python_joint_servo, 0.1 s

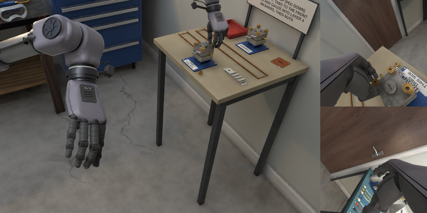R joints -17 26 135 159 94 -157, 338 -368 291, -13 -48 -87, 90 -42 9, 96, tips 15 -12 123, 26 105 124, 5 106 125, -16 106 122, -40 102 103. L joints -24 51 84 91 -41 -66, 291 513 107, -2 0 -100, -80 60 2, 20, tips 16 -29 124, 22 -64 126, 5 -64 125, -11 -40 63, -27 -38 57. Torso joints 734. Base. Camera 701 -661 797, -37 65 -66, 86 52 3
right.servo_j([-0.296, 0.459, 2.356, 2.778, 1.644, -2.732])
right.gripper.move(0.096)
right.move_thumb(0.015, -0.012, 0.123)
right.move_index(0.026, 0.105, 0.124)
right.move_middle(0.005, 0.106, 0.125)
right.move_ring(-0.016, 0.106, 0.122)
right.move_little(-0.040, 0.102, 0.103)
left.servo_j([-0.417, 0.892, 1.466, 1.592, -0.712, -1.160])
left.gripper.move(0.020)
left.move_thumb(0.016, -0.029, 0.124)
left.move_index(0.022, -0.064, 0.126)
left.move_middle(0.005, -0.064, 0.125)
left.move_ring(-0.011, -0.040, 0.063)
left.move_little(-0.027, -0.038, 0.057)
torso.move(0.734)
base.move(0.000, 0.000, 0.000)

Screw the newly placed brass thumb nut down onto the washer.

right.servo_j([-0.297, 0.459, 2.356, 2.776, 1.643, -2.733])
left.servo_j([-0.524, 0.852, 1.578, 1.271, -0.474, -0.636])
left.move_thumb(0.015, -0.029, 0.124)
left.move_ring(-0.011, -0.040, 0.066)
left.move_little(-0.027, -0.037, 0.059)
